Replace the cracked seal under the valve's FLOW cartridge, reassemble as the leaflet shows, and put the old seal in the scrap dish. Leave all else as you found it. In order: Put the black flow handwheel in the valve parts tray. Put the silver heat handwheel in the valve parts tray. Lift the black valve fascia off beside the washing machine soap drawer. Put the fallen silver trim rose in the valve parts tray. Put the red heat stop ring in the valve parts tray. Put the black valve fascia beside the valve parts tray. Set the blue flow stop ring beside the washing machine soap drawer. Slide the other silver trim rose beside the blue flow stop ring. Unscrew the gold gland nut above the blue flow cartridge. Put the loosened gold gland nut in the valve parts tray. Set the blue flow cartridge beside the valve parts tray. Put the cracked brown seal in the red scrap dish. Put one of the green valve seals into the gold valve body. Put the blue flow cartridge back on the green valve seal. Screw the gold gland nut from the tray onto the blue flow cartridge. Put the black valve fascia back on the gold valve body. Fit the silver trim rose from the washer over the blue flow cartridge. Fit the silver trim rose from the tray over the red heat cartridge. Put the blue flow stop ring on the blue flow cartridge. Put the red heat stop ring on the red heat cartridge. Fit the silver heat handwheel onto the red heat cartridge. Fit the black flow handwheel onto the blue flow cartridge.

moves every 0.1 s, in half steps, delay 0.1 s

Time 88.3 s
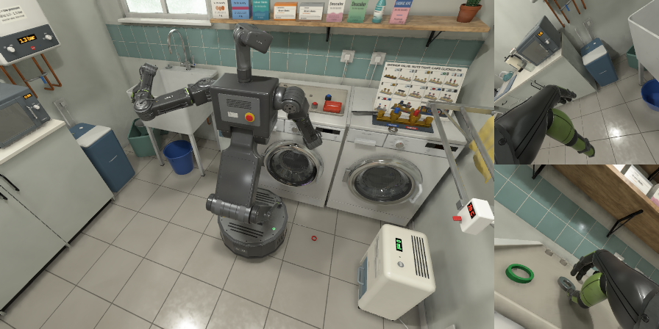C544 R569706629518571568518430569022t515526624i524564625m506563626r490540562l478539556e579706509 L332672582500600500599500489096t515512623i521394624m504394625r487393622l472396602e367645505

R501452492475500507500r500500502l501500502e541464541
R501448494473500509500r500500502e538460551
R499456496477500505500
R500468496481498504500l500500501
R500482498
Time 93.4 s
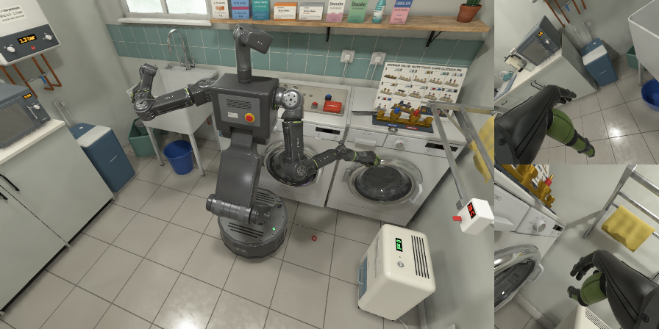C544 R660737486557582496582443494019t515530624i524563625m506563626r490540566l479539560e546703452 L332672582500600500599500489096t515512623i521394624m504394625r487393622l472396602e367645505

R457596491502502516500e472506515
R456590495504502519500e480504512
R456588496504502519500e482506512
R454590498503502521500e484506514
R450590500503502521500e486506514
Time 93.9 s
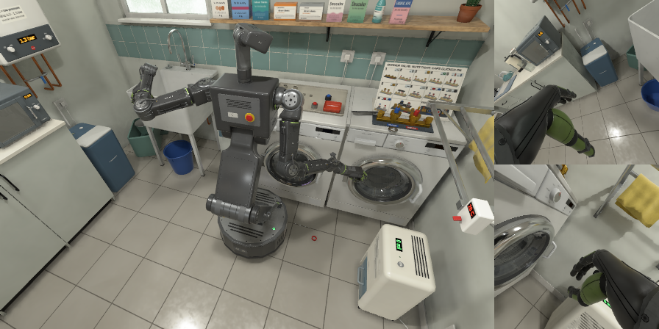C544 R647763483544590497589456491019t515530624i524563625m506563626r490540566l479539560e538706457 L332672582500600500599500489096t515512623i521394624m504394625r487393622l472396602e367645505

R445588501505502521500
R443588501503502523500
R446580499503502523500
R442580499503504523500
R438578498501504522500
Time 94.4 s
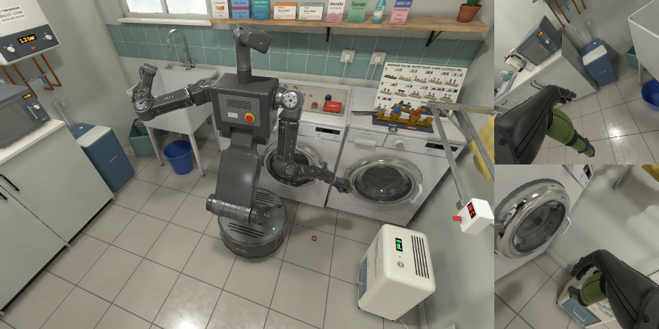C544 R632788482525597500596475487019t515530624i524563625m506563626r490540566l479539560e535708461 L332672582500600500599500489096t515512623i521394624m504394625r487393622l472396602e367645505

R434576498501504522500
R432572494499504522500
R434564494499504520500e501502504
R450548496500502516500e507498493
R470528494499502510500e509496489
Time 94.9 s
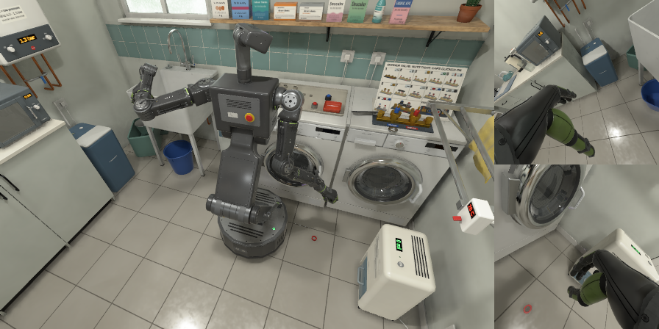C544 R611809480504600500598496483019t515530624i524563625m506563626r490540566l479539560e535709465 L332672582500600500599500489096t515512623i521394624m504394625r487393622l472396602e367645505

R486512498499502506500
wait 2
R502500500
hold
Rt500496501i500506501m500497497
Rt500483503i498520503m499485485
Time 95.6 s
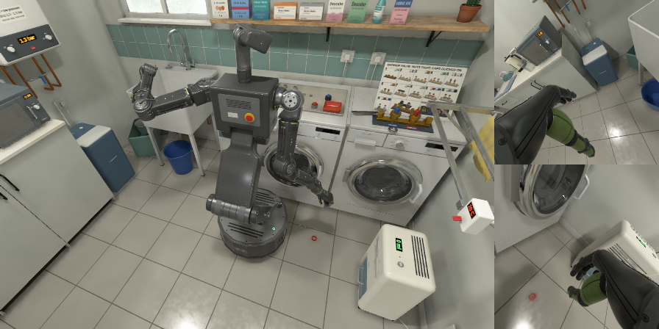C544 R608812479500600499598500482019t515530624i524563625m506563626r490540566l479539560e536709464 L332672582500600500599500489096t515512623i521394624m504394625r487393622l472396602e367645505

Rt500469502i495533501m499482469
Rt500465498i495533497m500485461
Rt500475496i494521495m501497470
Rm501500483
Ri497503499m501500493
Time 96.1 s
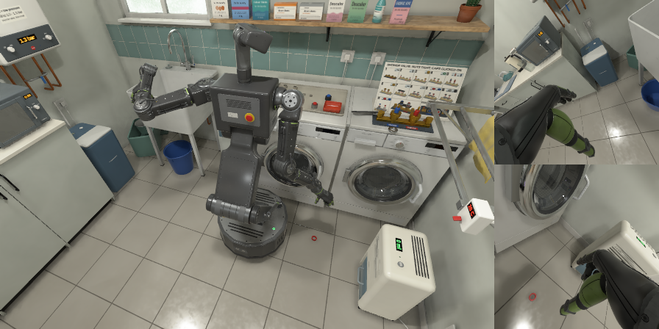C544 R608812480500600499598500482066t515492624i518603625m506543582r490540566l479539560e536709464 L332672582500600500599500489096t515512623i521394624m504394625r487393622l472396602e367645505

Rm500499496
Rm500500498
R500504500 L502500502
R500510500e498508498 L502506502e500510498
R502516502e499516496 L504514500e500518498
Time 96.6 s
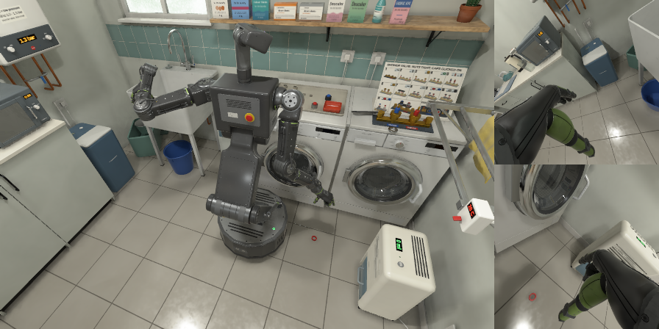C544 R608812479500600499598500482072t515488623i515606624m506543574r490540566l479539560e536709464 L332673582500600500599500489096t515512623i521394624m504394625r487393622l472396602e367645505

R502522502e499524496 L504520500e500526498
R502528500e498528498 L502526500e500530498
R502534500e498534500 L502532502e500536498
R502540500e498538500 L502538502e500540498
R500544500e500542502 L504542502e500542498
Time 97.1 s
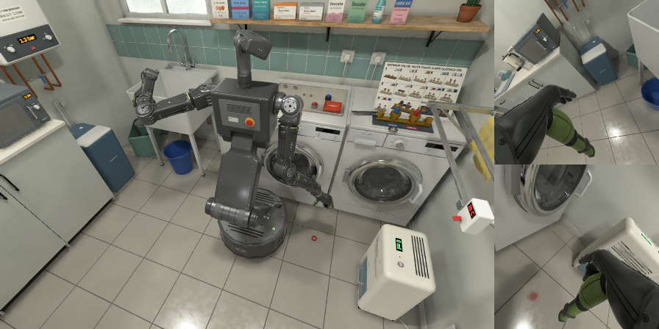C544 R608819480500600499598500482072t515488623i515606624m506544574r490540566l479539560e536716464 L332680582500600500599500489096t515512623i521394624m504394625r487393622l472396602e367652505

R500550500e501544508 L504548500e502544496
R500548502e501542508 L502544500e502542496
R502542500e500540502 L502538500e500540496
R502540500e498540498 L502538502e500540498
R502540500e499540496 L502538502e500542498
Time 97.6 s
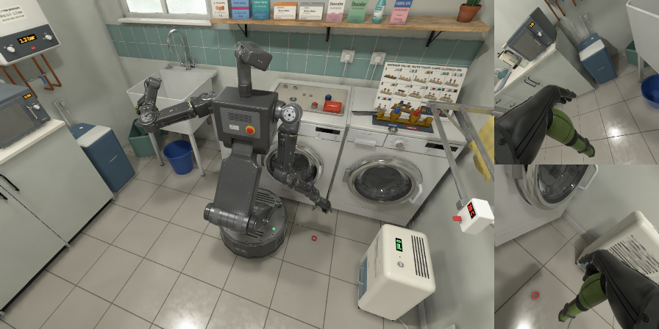C544 R608832480500600500598500482072t515488623i515606624m506544574r490540566l479539560e536728466 L332692582500600500599500489096t515512623i521394624m504394625r487393622l472396602e367663505

R500542500e498542500 L502540500e500544498
R500540500e498540498 L504538500e500542498
R500540500e498540498 L504536502e500540498
R502542500e500542500 L502538502e500542498
R502540500e498540498 L502538500e500542498
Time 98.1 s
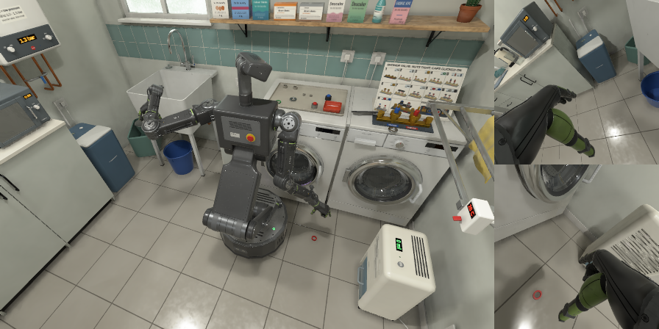C544 R608844479500600499598500482072t515488623i515606624m506544574r490540566l479539560e536739466 L332704582500600500599500489096t515512623i521394624m504394625r487393622l472396602e367675505

R502540500e498540498 L502540500e500542496
R500544500e500542502 L502542500e500544496
R500542500e500540502 L502540502e500542498
R500538500e498538500 L502536502e500538498
R502538500e498538498 L504536500e500540498
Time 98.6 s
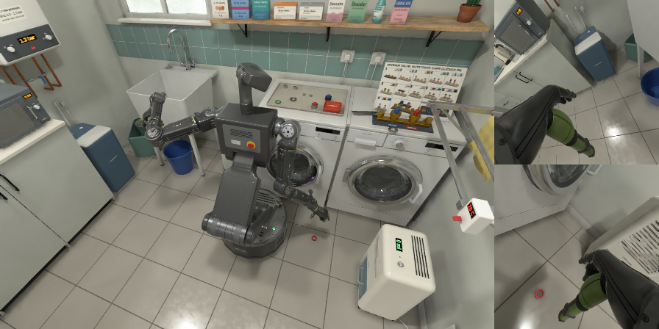C544 R608855479500600500598500482072t515488623i515606624m506544574r490540566l479539560e536751466 L332716582500600500599500489096t515512623i521394624m504394625r487393622l472396602e367686505

R502538502e498540498 L504534500e500540498
R500538500e499540496 L502534500e500540498
R500542500e498540500 L502540502e500542498
R502542500e500540500 L502540502e500542498
R500540502e498540498 L502538502e500542498
